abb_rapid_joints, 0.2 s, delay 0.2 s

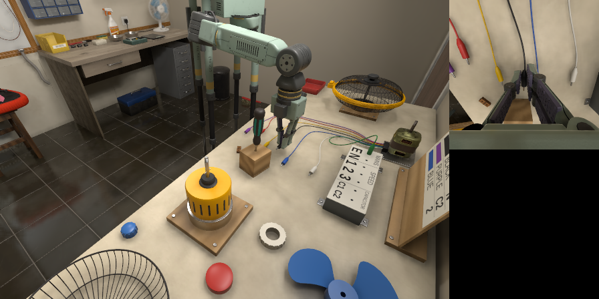R joints 55 107 -98 84 -72 81 -86, 797 -128 47, 4 2 -100, 92 38 4, 11. Torso joints 604. Base. Camera 1274 -515 463, -74 29 -61, 37 93 -1
MoveAbsJ [55.2,106.6,-98.3,84.1,-72.2,81.3,-86.0], vmax, fine, tool0;
g_MoveTo 10.7;
Set_torso [604.5];
Set_base [0.0,0.0,0.0];

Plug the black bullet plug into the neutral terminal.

MoveAbsJ [52.4,98.6,-89.1,69.5,-58.6,81.1,-86.7], vmax, fine, tool0;
g_MoveTo 0.0;
Set_base [0.0,-0.1,0.0];
